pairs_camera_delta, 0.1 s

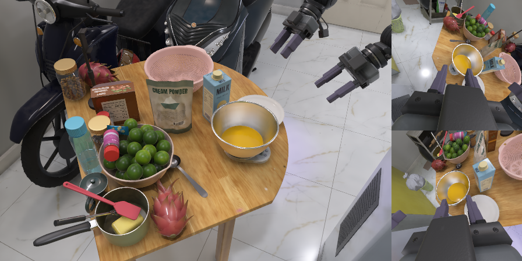R 265 -250 983, -61 78 16, -41 -47 78, 44. L 352 -108 849, -74 57 35, -42 -80 43, 44. Base. Camera 1597, 0 -68 -73

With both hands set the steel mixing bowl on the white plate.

R: position x=+0 y=+0 z=+0 rotation rx=+0.0 ry=+0.0 rz=+0.1 | L: position x=+0 y=+0 z=+0 rotation rx=+0.1 ry=+0.1 rz=+0.0 | base forward=+21 left=+35 turn_left=-7.3
